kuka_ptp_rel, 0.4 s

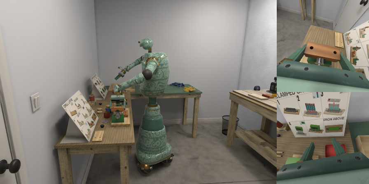R joints 58 93 -82 125 40 -30 -118, 441 -395 202, 75 16 -64, 21 -98 0, 58. L joints 55 75 -80 94 64 -111 -21, 380 637 140, 1 82 -57, 100 -1 0, 100. Torso joints 437. Base. Camera 307 2014 619, -7 -97 -24, -100 7 -1

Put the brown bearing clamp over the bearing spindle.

L: PTP_REL {A1 -0.59, A2 -0.72, A3 -0.29, A4 -1.11, A5 -0.88, A6 1.10, A7 0.00}
L: GRIP(89.5)
